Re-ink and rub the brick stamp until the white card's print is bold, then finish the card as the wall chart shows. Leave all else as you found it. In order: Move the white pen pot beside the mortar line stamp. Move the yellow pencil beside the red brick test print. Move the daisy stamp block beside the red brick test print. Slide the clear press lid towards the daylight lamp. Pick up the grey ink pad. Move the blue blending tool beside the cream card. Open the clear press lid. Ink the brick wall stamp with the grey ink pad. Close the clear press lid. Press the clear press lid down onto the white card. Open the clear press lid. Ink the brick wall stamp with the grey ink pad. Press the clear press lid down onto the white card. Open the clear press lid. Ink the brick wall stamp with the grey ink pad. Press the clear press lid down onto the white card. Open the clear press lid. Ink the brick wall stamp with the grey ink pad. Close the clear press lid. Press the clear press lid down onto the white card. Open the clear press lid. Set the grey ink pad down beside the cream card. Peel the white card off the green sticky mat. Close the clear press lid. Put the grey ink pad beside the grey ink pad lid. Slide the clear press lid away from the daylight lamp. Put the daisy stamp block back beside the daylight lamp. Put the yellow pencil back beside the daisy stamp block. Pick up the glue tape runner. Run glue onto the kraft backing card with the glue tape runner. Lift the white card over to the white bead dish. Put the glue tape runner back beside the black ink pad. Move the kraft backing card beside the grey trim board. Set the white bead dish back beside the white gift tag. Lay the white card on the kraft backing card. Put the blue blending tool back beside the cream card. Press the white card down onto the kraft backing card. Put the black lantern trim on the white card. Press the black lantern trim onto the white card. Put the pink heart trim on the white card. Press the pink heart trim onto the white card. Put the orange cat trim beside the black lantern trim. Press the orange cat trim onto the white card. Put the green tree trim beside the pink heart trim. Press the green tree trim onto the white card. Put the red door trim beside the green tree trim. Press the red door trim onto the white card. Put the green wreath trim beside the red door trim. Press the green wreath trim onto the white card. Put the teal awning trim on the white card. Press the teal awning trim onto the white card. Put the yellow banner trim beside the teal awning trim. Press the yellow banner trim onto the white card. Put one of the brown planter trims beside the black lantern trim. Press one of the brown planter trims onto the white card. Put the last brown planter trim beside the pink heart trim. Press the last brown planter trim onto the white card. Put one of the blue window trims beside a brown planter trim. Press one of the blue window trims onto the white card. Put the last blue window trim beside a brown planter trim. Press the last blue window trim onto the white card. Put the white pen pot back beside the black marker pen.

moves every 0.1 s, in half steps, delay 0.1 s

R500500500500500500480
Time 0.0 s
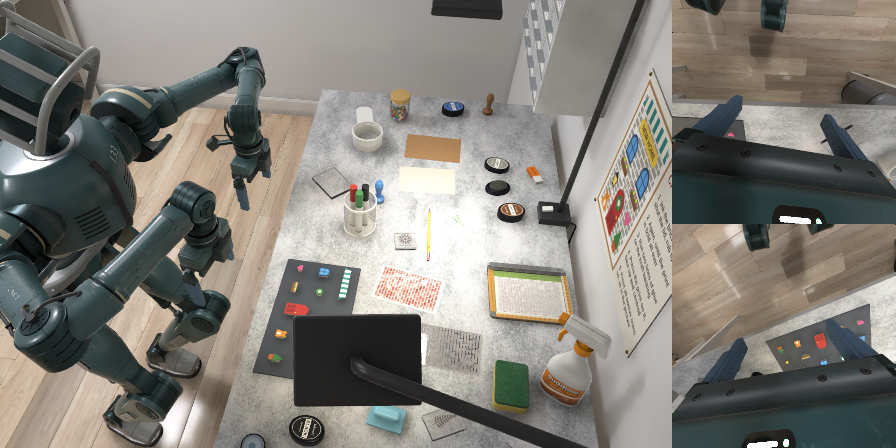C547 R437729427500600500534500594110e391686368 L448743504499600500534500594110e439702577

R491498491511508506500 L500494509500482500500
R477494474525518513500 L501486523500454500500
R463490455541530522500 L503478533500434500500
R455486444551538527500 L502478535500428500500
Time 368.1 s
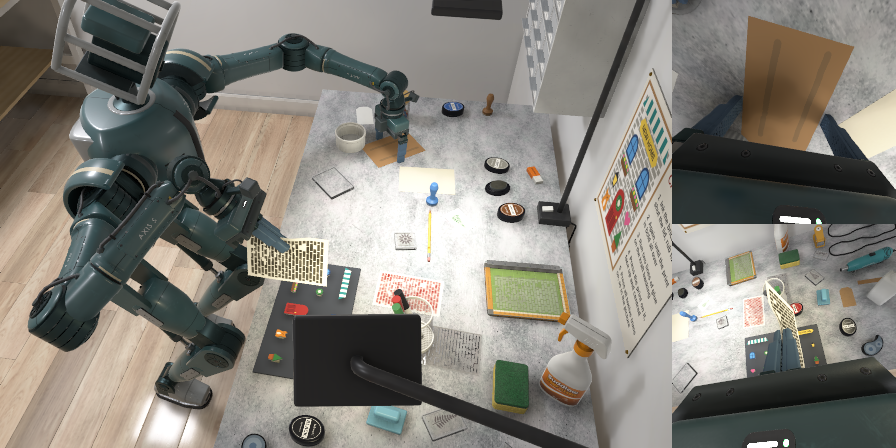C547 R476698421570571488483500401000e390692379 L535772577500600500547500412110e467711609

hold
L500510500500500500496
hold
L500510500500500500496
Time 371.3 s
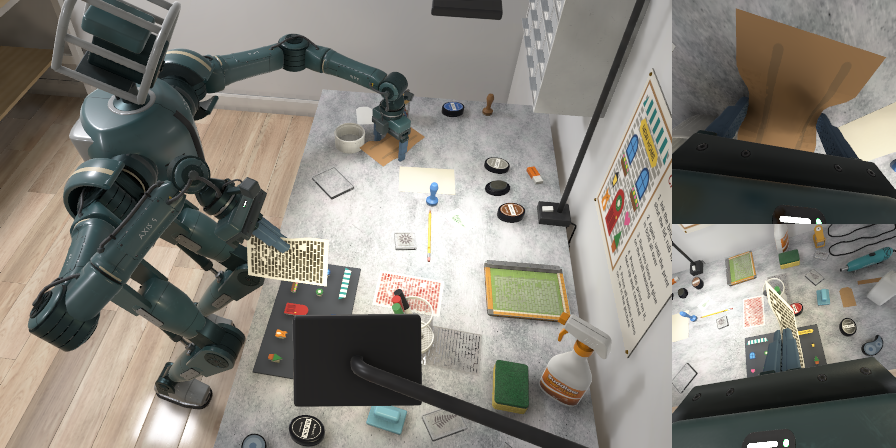C547 R476697421570571488483500401000e390691379 L534772576500600500563500422092e468711609

L498510492500488500500
L491512486499480502500
L483512480499472502500
L478512473499468502500
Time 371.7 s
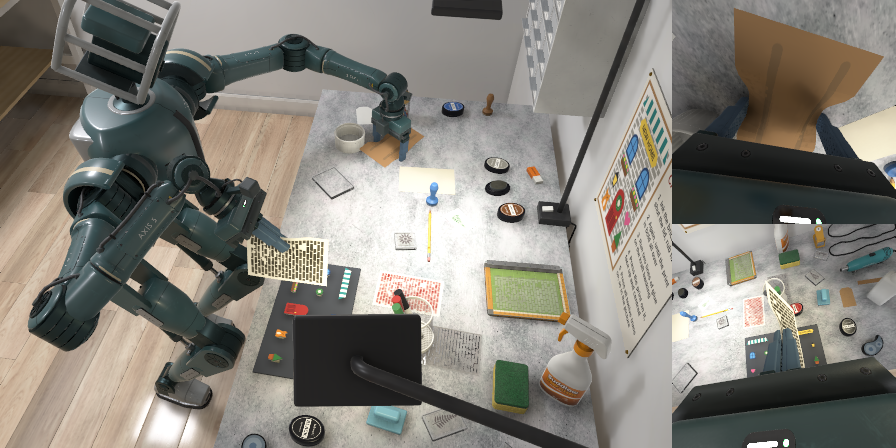C547 R476697421570571488483500401000e390691379 L534772575500600500571500429092e468711609

L473512465500468500500
L470512462499470502500
L470512459499472502500
L471512457499472502500
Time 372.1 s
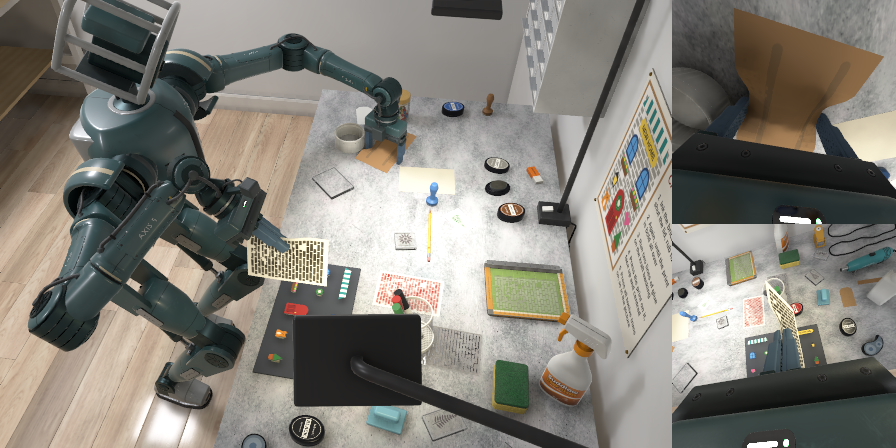C547 R476697421570571488483500401000e390692379 L529772568500600501585501447092e467711610

L475512457499470502500
L482512457497470501500
L487512457497468501500
L490512454497468501500
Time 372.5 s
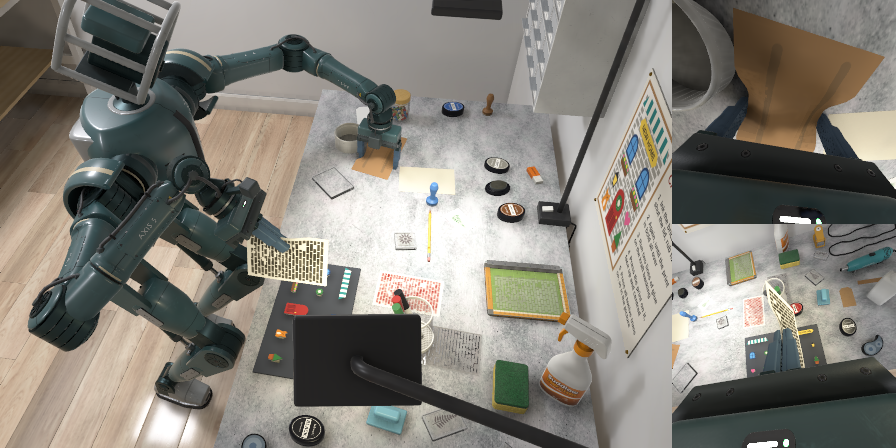C547 R476697421570571488483500401000e390691379 L525772560500600501595500469092e468711608

L494512452497468501500
L496512452497474501500
L496512460500482500500
L497512471499490502500
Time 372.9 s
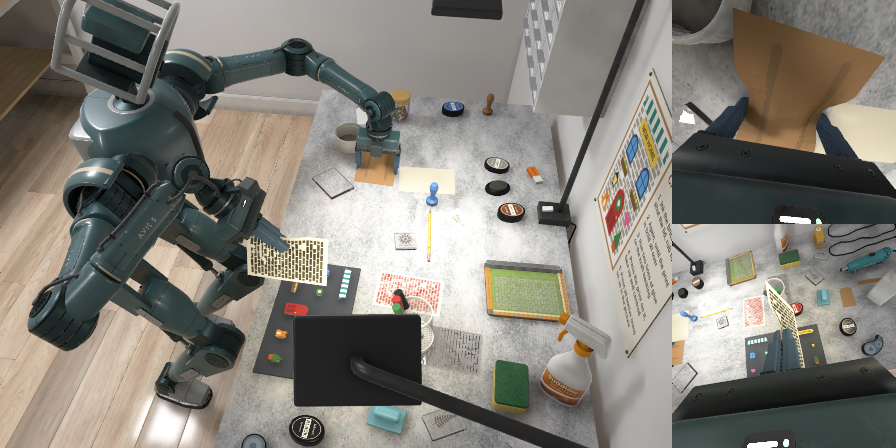C547 R476697421570571488483500401000e390692379 L524772553499600500599501486092e471712603

L498512483
hold
hold
hold
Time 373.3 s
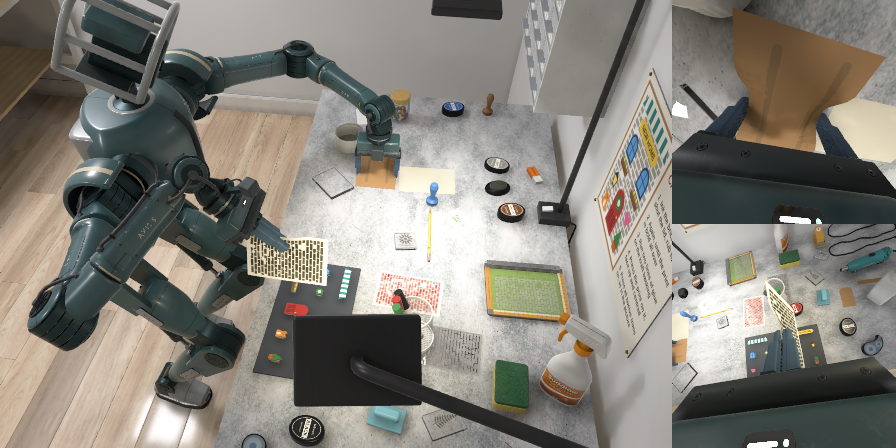C547 R476697421570570488483500401000e390692379 L524772550500600500599500490092e471712602

L498512495500500500500
L498512495
hold
L497512489
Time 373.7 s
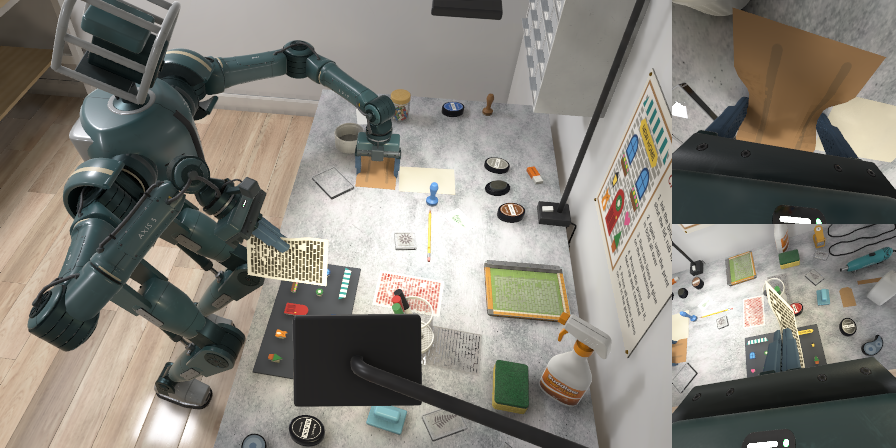C547 R476697421570571488483500401000e390692379 L524772550500600501599500490092e471712602

L496512478499496502500
L494512460499494502500
L492512442499494502500
L493512428499496502500
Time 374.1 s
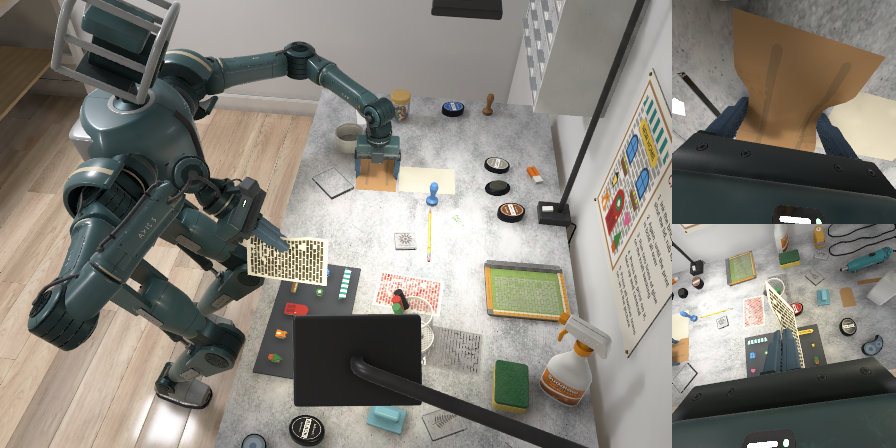C547 R475697421570570488483500401000e390692379 L524772546499600500600501493092e473712598

L493512424499500502500
L490512425501506503500
L487512425498510504500
L486512425499514502500
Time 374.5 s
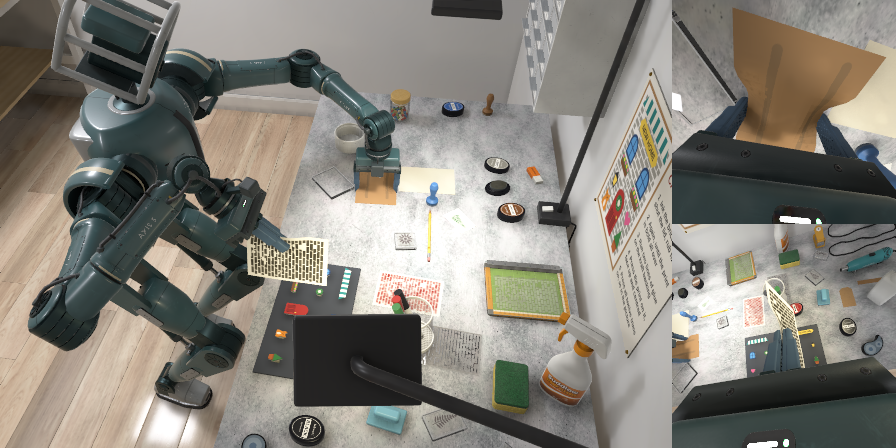C547 R476697421570571488483500401000e390691379 L522772531499600501600501493092e477713588

L478512430498520504500
L477512436498524504500
L477512440498530504500
L475512444498532504500
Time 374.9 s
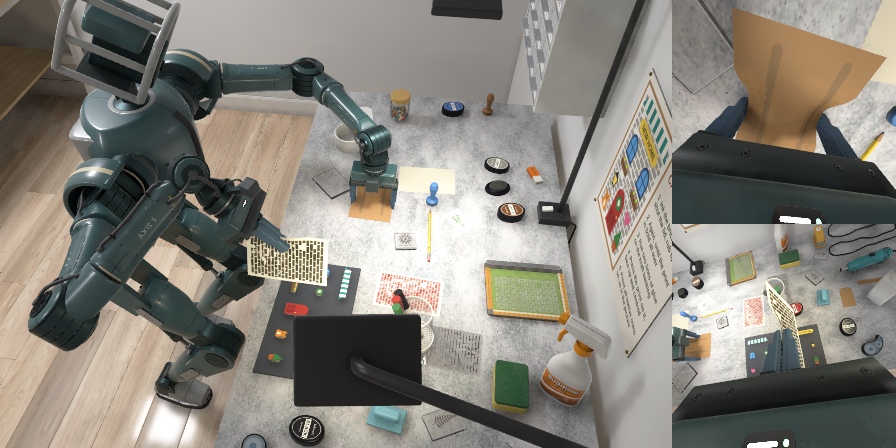C547 R476697421570571488483500401000e390691379 L519772518500600501598501479092e478713579

L473512449498536504500e504498466
L473512456498534504500
L478512468501528503500
L484512478501518503500
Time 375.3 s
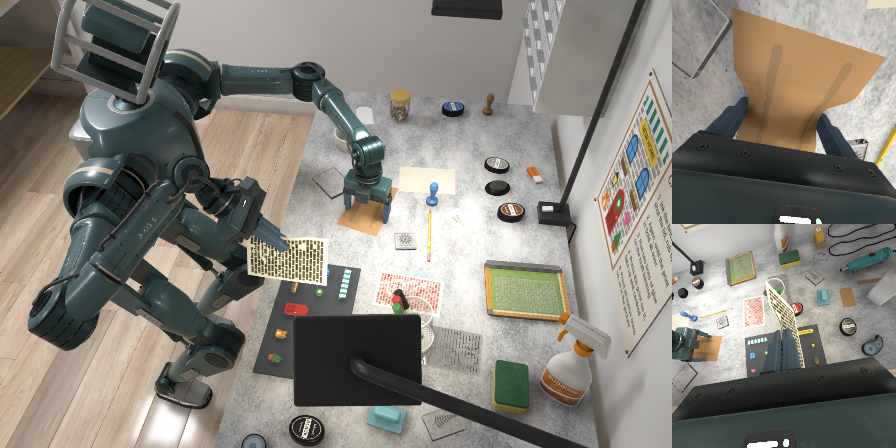C547 R476697421570571488483500401000e390691379 L515772509500600500591500458092e479712574

L488512489501510503500
hold
hold
L490512490499510502500
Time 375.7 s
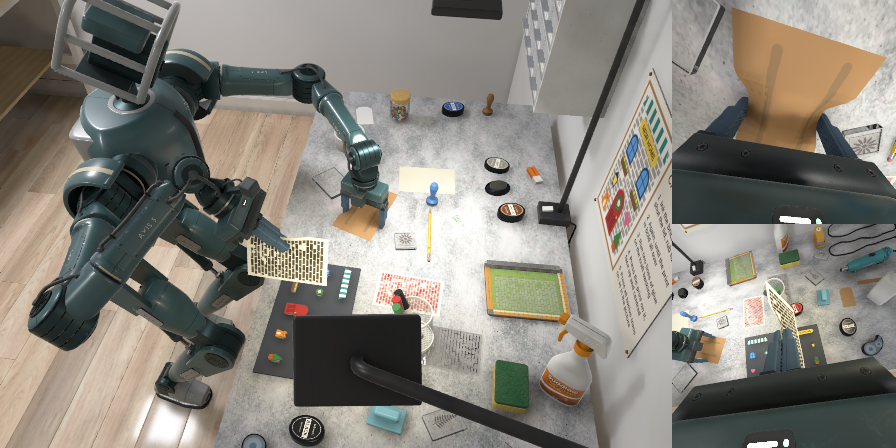C547 R476697421570571488483500401000e390692379 L514772507500600501588500453092e479712573

L483512482499518502500
L474512477499528502500
L465512472499534502500
L459512474499538502500
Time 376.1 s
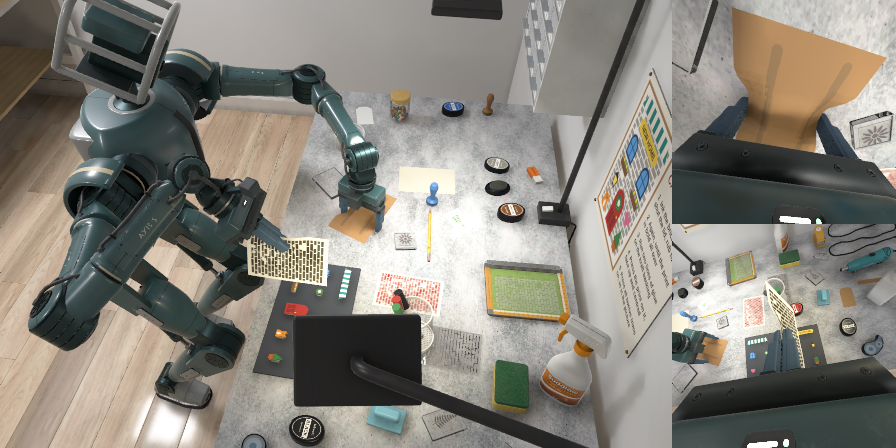C547 R476697421570571488483500401000e390692379 L510772504500600501580500440092e479712571

L459512476501540503500
L457512479499540502500
L453512482499538502500
L451512485501538503500
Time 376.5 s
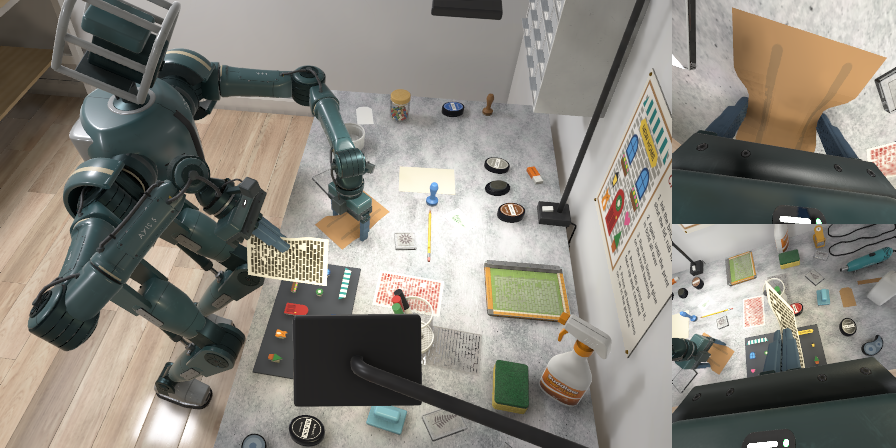C547 R476697421570571488483500401000e390691379 L503772500501600500561500420091e479712570

L448512486501536503500
L452512488499536502500
L452512488501538503500
L454512489501540503500
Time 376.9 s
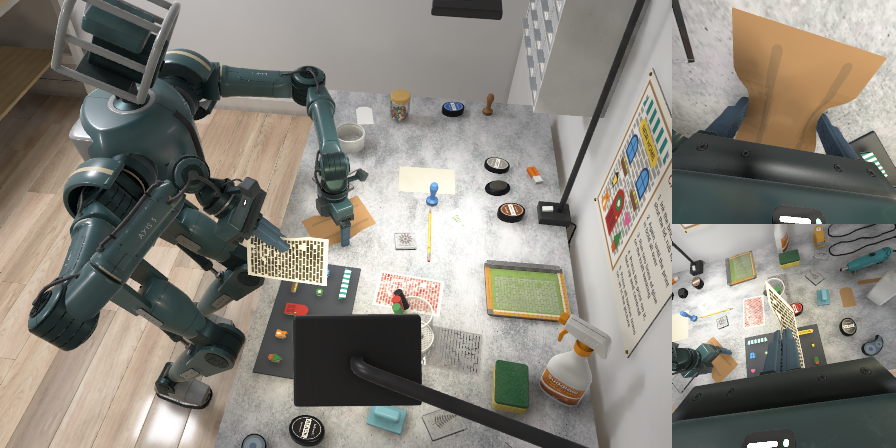C547 R476697421570571488483500401000e390692379 L494772497501600500538500407092e479712569

L454512489499540502500
L457512491502540501500
L456512490501538503500
L457512491501540503500
